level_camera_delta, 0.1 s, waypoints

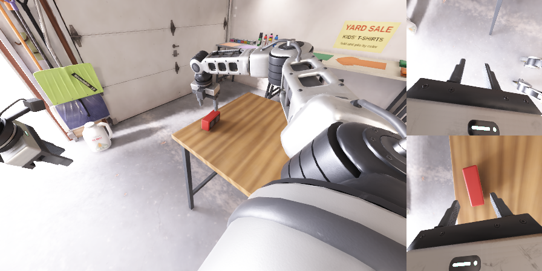R 24 344 628, 15 95 26, 83 2 -56, 70. L -391 313 285, 9 90 43, 75 22 -62, 40. Base. Head -48 40. Camera 474, 0 64 77, 100 0 0

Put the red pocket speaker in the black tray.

R508518509501501502500 L500501500501500500499 B500500500 E501500
